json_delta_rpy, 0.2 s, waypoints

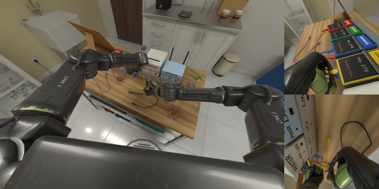R 502 35 132, 71 70 0, 0 1 -100, 0, tips 18 38 108, 19 51 109, 7 45 63, -10 43 55, -22 42 51. L 643 135 75, 34 -14 -93, -17 -98 9, 1, tips 16 -34 107, 19 -55 108, 6 -45 63, -10 -42 56, -22 -41 51. Base. Head 7 57. Camera 94 8 603, 54 7 -84, 12 -99 0

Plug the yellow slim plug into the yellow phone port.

{"right": {"position": {"x": 0.9, "y": -0.1, "z": -0.5}, "rotation": {"roll": -0.2, "pitch": 0.4, "yaw": -0.1}, "thumb": {"thumb_x": 1.1, "thumb_y": 12.3, "thumb_z": -7.2}, "index": {"index_x": 3.1, "index_y": -11.2, "index_z": -8.2}, "middle": {"middle_x": 0.0, "middle_y": 0.0, "middle_z": 0.2}, "ring": {"ring_x": 0.4, "ring_y": -0.4, "ring_z": 0.1}, "little": {"little_x": 0.5, "little_y": 0.0, "little_z": -0.1}}, "left": {"position": {"x": 3.3, "y": -0.4, "z": -0.1}, "rotation": {"roll": 0.3, "pitch": 0.0, "yaw": -0.2}, "grip": 0.00, "thumb": {"thumb_x": 4.0, "thumb_y": -20.6, "thumb_z": -13.4}, "index": {"index_x": 4.1, "index_y": 18.9, "index_z": -13.5}, "middle": {"middle_x": 0.0, "middle_y": 0.7, "middle_z": 1.2}, "ring": {"ring_x": -0.6, "ring_y": 0.7, "ring_z": 0.7}, "little": {"little_x": 0.4, "little_y": 0.0, "little_z": 0.0}}}
